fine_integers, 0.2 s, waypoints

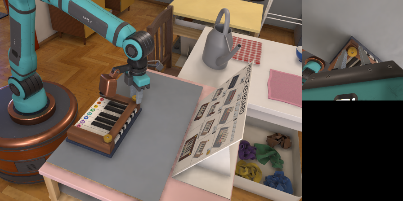R 775 -33 90, 0 0 -100, 87 -50 0, 36. Camera 1153 -713 731, -32 70 -64, 88 47 8
77542,-3322,9030,-27174,-15713,66,3585

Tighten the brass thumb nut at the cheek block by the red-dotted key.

77489,-3278,9000,-21400,-22986,18,3533
